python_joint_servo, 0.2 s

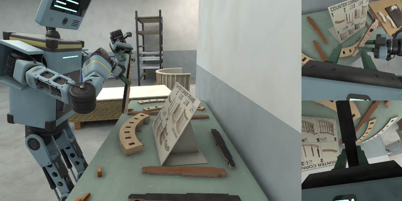R joints 77 20 -63 127 -135 90 -125, 410 30 274, 54 46 -70, -60 80 7, 29. L joints 76 44 -29 130 -97 92 34, 406 144 392, 46 -57 -68, -67 -73 15, 56. Torso joints 505. Base. Camera 643 -1041 471, -9 96 -27, 100 9 -2
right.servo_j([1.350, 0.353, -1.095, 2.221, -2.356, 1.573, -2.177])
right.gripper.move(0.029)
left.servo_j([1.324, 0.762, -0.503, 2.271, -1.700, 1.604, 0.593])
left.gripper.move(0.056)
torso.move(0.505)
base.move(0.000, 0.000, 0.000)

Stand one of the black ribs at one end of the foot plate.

right.servo_j([1.364, 0.274, -1.202, 2.126, -2.434, 1.483, -2.289])
right.gripper.move(0.001)
